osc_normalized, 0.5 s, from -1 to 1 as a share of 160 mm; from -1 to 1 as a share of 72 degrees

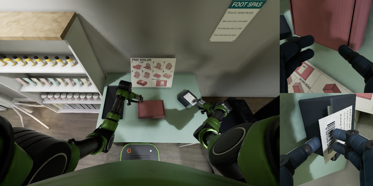R 512 -500 78, 66 49 -57, 46 34 82, 16, tips 0 -17 145, 12 17 146, -12 16 146. L 497 7 150, -3 -64 -77, 4 77 -64, 36, tips 0 27 145, 12 -26 146, -12 -26 146. Base. Head 0 60. Camera 100 -2 976, 50 0 -87, 0 -100 0

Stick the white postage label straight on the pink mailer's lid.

[0.000, 0.000, 0.000, 0.000, 0.000, 0.000, 1.00, 0.000, 0.046, 0.000, 0.000, -0.042, 0.000, 0.000, -0.044, 0.001, 0.000, 0.000, 0.000, 0.000, 0.000, 0.000, 0.42, 0.000, 0.000, 0.000, 0.000, 0.000, 0.000, 0.000, 0.000, 0.000, 0.000, 0.000, 0.000, 0.000, 0.000]
